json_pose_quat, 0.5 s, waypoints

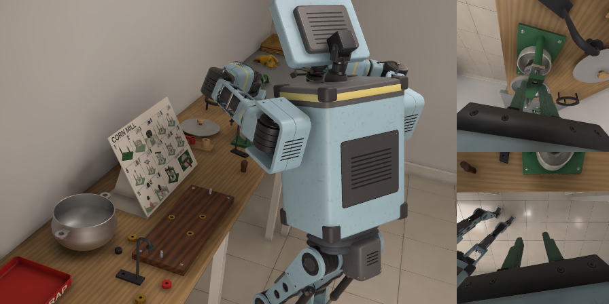R 421 -246 232, 0 0 -100, 77 -63 0, 39. L 605 -103 175, 32 -42 -85, 79 62 -1, 26. Base. Camera -992 1125 1020, 72 -51 -47, -53 -84 10
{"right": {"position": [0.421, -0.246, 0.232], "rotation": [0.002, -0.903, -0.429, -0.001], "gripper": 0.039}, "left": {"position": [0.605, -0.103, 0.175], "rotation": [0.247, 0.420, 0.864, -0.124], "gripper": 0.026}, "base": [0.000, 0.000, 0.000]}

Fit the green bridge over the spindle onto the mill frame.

{"left": {"position": [0.605, -0.103, 0.164], "rotation": [0.251, 0.420, 0.863, -0.125], "gripper": 0.000}}
